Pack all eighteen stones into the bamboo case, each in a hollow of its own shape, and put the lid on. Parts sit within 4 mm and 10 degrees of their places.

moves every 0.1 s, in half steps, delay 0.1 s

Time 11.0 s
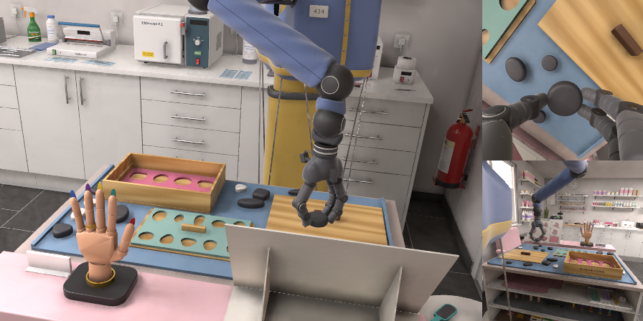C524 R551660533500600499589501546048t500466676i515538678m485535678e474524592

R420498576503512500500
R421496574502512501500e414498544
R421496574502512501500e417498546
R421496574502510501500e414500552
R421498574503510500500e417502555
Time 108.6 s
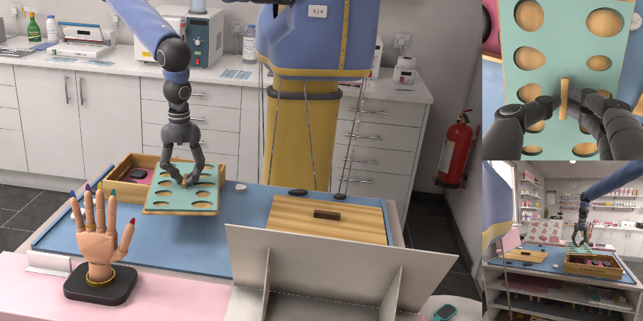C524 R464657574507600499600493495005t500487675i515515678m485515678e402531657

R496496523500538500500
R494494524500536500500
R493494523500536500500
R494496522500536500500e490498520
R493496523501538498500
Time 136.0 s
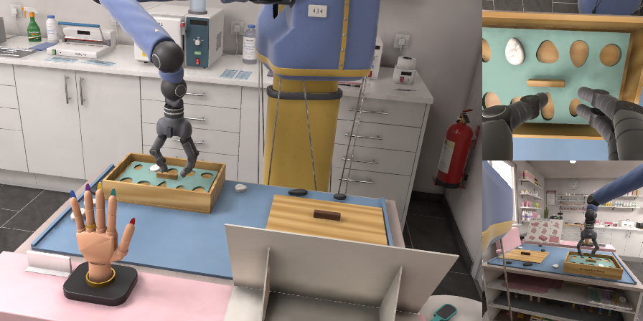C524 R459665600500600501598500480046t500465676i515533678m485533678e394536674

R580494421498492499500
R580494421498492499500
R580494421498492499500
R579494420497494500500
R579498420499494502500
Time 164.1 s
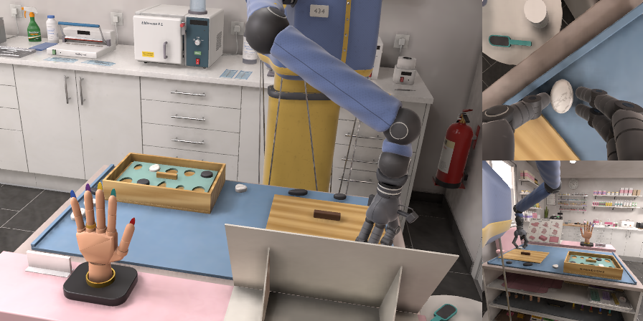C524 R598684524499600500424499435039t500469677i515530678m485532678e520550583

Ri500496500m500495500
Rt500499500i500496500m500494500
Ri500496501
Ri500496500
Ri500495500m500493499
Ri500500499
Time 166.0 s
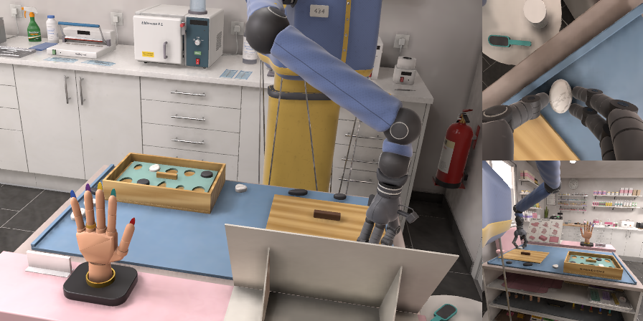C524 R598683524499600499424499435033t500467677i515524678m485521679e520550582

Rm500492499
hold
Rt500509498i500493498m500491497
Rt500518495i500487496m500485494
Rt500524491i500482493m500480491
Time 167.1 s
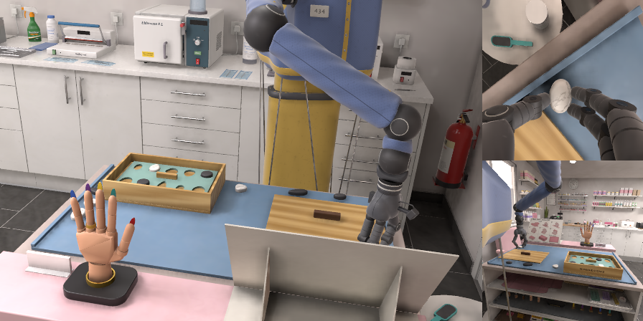C524 R597678525500600500423500436028t500470676i515522678m485518678e514545582

R445418532500510500500t500519494i500485495m500483494
R430428540500514500500t500522492i500483494m500482493
R419444546501518498500t500523492i500482494m500481493
R411466550503520500500
R407484551502522501500
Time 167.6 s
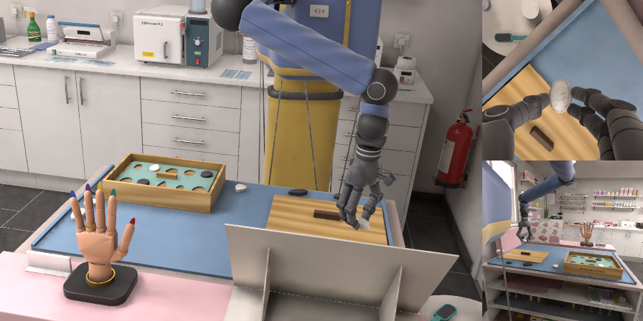C524 R579661535501600499416500446028t500469676i515521678m485518678e488535587

R406496553502522501500
R404498554503522500500
R404498554503522500500
R403498556502522501500e409498543
R406498556502522501500
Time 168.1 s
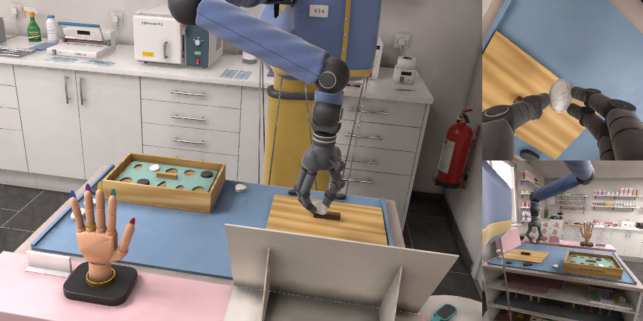C524 R556660548501600499407500462028t500469676i515521678m485518679e466535595

R407498554502522501500
R406498553502522501500
R406496553502522501500
R404498554502522501500
R407498554500522500500e419500567
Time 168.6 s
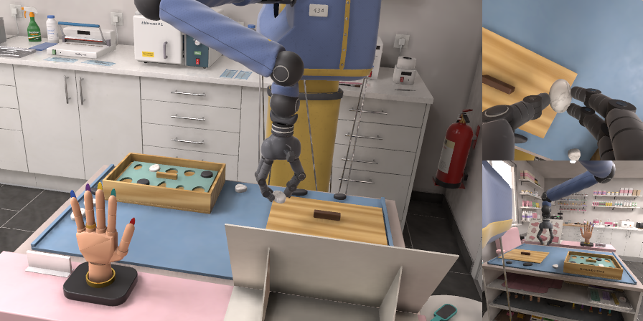C524 R527660564500600499401500484028t500469676i515521678m485518679e437535614

R406496553500522500500e421496572
R404496554502522501500
R406498556502522501500
R406496553500522500500
R404500554500520500500
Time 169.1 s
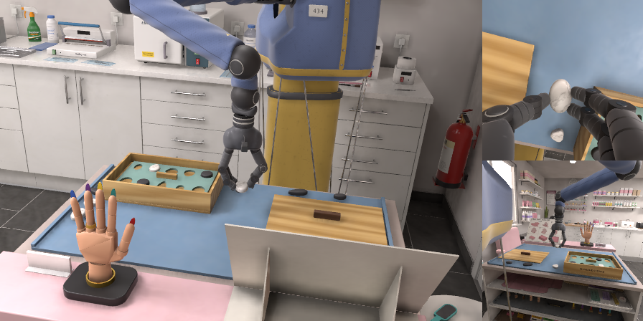C524 R501660578500600499400500505028t500469676i515521678m485518679e415535636

R404504554502518501500
R411508552502514501500
R421510545502508501500e454498577
R436510537502504501500
R456506525
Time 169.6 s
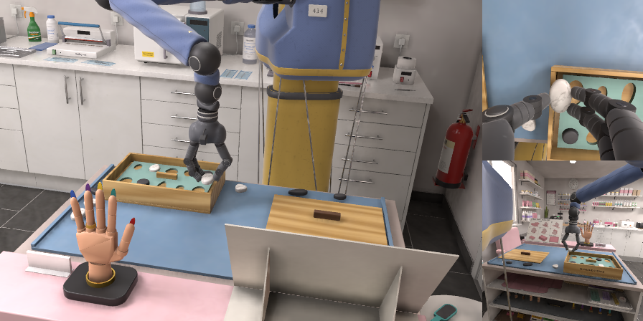C524 R477662591500600500402500518028t500469676i515521678m485518679e401535657

R475504516
hold
R500496503
R503496503
hold
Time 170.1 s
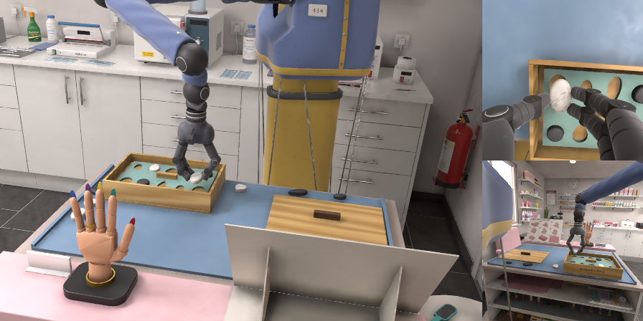C524 R472664594500600500402500518028t500469676i515521678m485518679e400536661

R506500502498500499500
R509506502497500492500
R507518504496500489500
R503528503498500490500
R502530501498500493500
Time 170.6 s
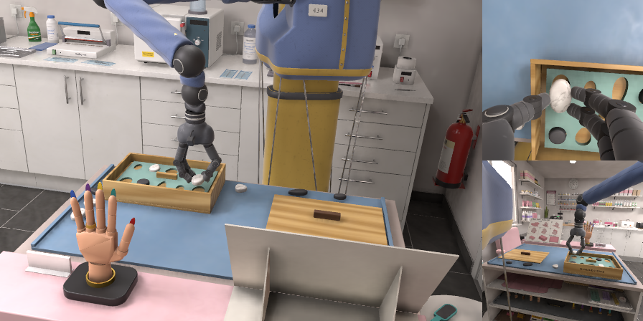C524 R473667594505600499402505518028t500469676i515521678m485518679e398538664

R502522501
R503510503
Rt500521493i500484494m500483493
R503498503t500516495i500488496m500487495
hold
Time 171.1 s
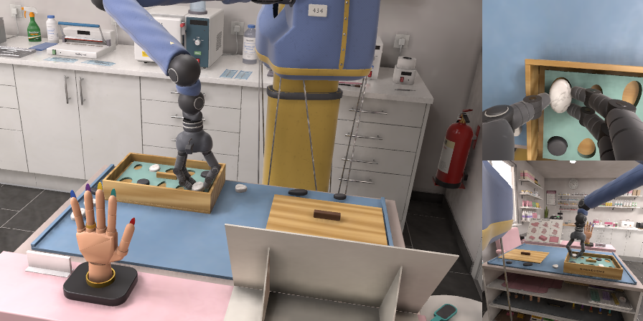C524 R473672594508600498402508518028t500469676i515521678m485518679e398539664

hold
Rt500509498i500494498m500493498
Rt500501500i500499500m500499500
Rt500499500i500501500m500502500
Rt500493500i500507500m500508500
Rt500495500i500509500m500514500
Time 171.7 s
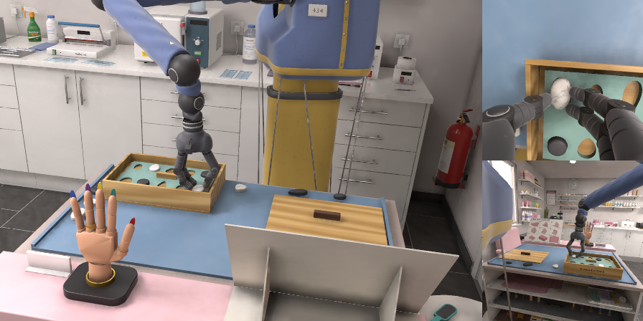C524 R473672594508600498402508518027t500470676i515521678m485517678e398539664

Rt500499500i500507500
Rt500503501m500507500
hold
R503490503t500502500
R503476503
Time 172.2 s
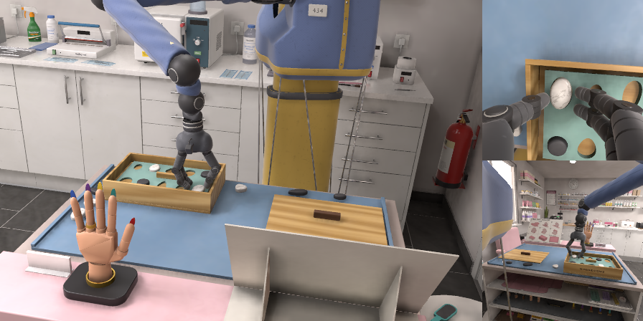C524 R473671594508600498402508518038t500468677i515529678m485530678e398539664

R516466506500502500500
R542462513500506503500
R566468516502514507500e521488452
R583480517503526508500e535492430
R588492519503534508500
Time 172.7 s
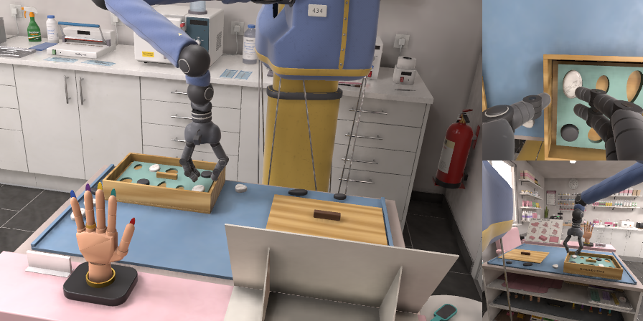C524 R481665596506600498403506523038t500469676i515529678m485530678e400537660

R583498520505536507500
R576502519503538505500
R575502518502540501500
R576506519500540500500
R576508519500538500500e543514445
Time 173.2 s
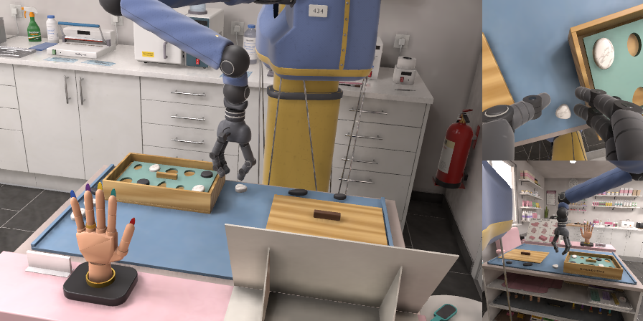C524 R502664600500600500417500555038t500469676i515529678m485530678e412539641

R576508519500538500500e546512445
R575510518500538500500e545518449
R575514518501538498500e548522452
R576514519501540498500e551524451
R576512519500540500500e551524451
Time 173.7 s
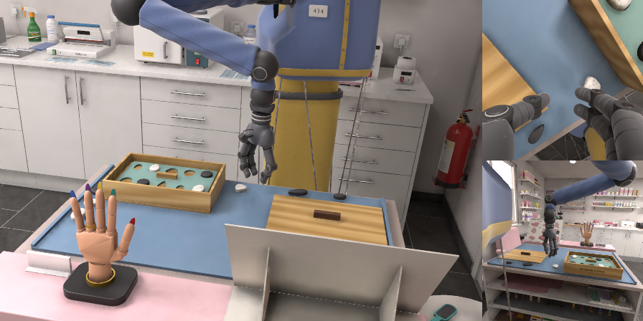C524 R524668605499600500445500583038t500469676i515529678m485530678e429544621

R574514519500538500500e554526454
R576514519498538499500e558526455
R576512519498540499500e561518455
R579514519500536500500e576498444
R583516520500530500500e581500444
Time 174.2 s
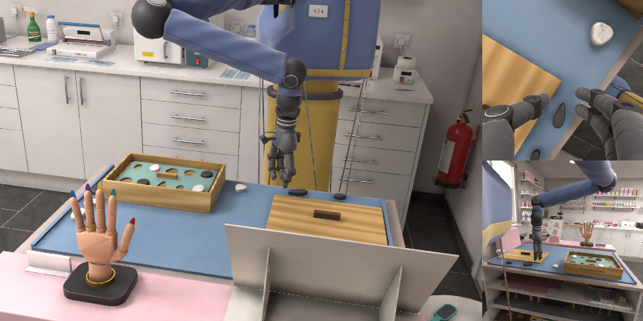C524 R544673609500600500478500598038t500469676i515529678m485530678e448548606

R575512518500520500500e570510457
R553508515500510500500e547514474
R530504511
R513500506
hold
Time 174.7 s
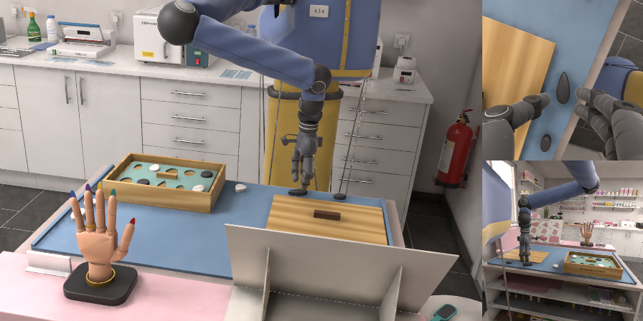C524 R558676612499600500491500600038t500469676i515529678m485530678e461551599

hold
hold
R500508503
R499518504501500498500
R499528504
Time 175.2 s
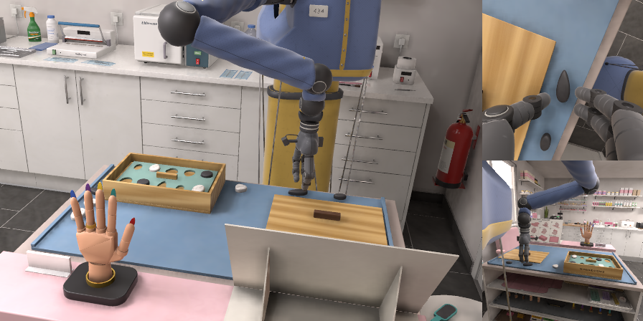C524 R558677613499600500491500600038t500469676i515529678m485530678e460552599

R499532502
R500528503
R502518504
R503506503
hold
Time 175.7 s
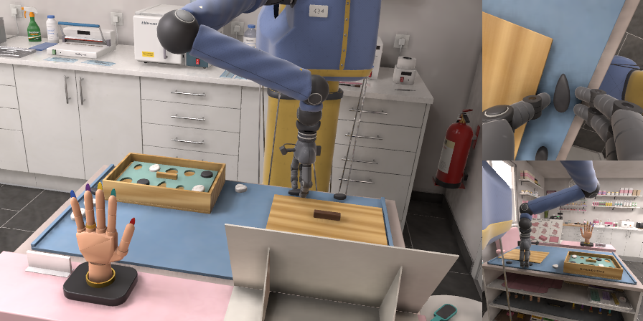C524 R558684613500600501491499600038t500469676i515529678m485530678e460556600

hold
Rt500504500i500496500m500495500
hold
Ri500496500
Rt500505500i500496500m500494500
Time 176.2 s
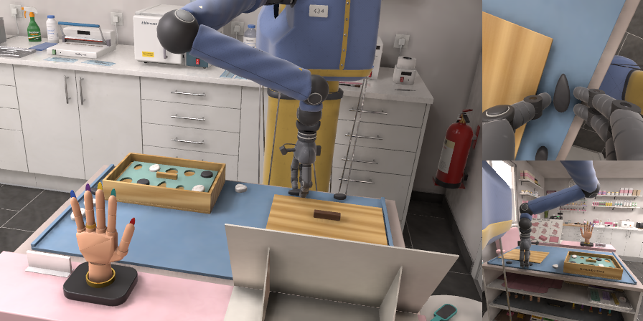C524 R558684613500600501491499600035t500470677i515526678m485529678e460556600

Rt500505500i500496500
Ri500496500
Rt500505500i500496500m500493499
Rt500506499i500496500
R502502501i500496500m500493499
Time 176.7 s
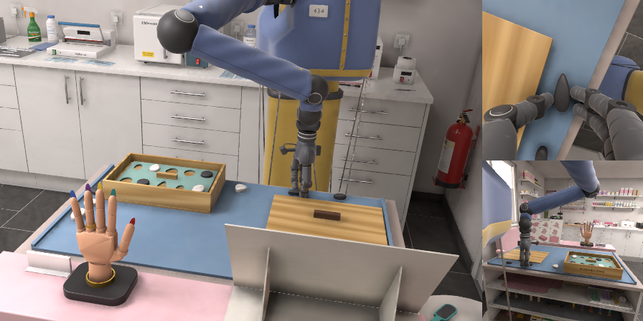C524 R558684612500600500491500600025t500475677i515521678m485524678e460556600

Rt500501500i500501500m500495500
Rm500495500
Rm500495500
Rt500504499i500496499m500498499
Rt500514495i500490497m500492497
